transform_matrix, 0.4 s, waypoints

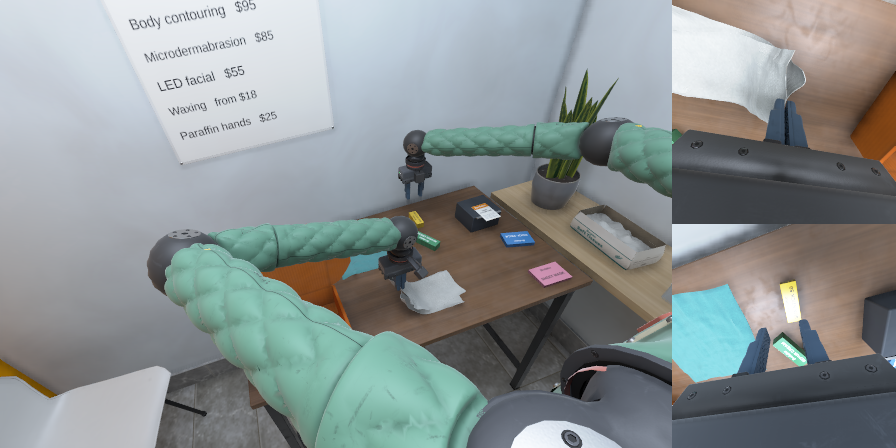R 943 -222 141, 0 0 -100, -14 -99 0, 39. L 626 29 94, 0 -1 -100, 9 100 -1, 2. Base. Camera 100 354 856, 74 -22 -64, -38 -92 -12
right matrix: 0.991 -0.136 -0.003 0.943 -0.136 -0.991 0.003 -0.222 -0.004 -0.003 -1.000 0.141; gripper: 0.039
left matrix: -0.996 0.087 0.001 0.626 0.087 0.996 -0.005 0.029 -0.001 -0.005 -1.000 0.094; gripper: 0.002
base: 0.000 0.000 0.000

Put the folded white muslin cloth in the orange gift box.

right matrix: 0.991 -0.136 -0.004 0.944 -0.136 -0.991 0.004 -0.223 -0.004 -0.004 -1.000 0.140
left matrix: -0.998 -0.069 -0.006 0.617 -0.069 0.998 0.004 -0.066 0.005 0.004 -1.000 0.221; gripper: 0.003
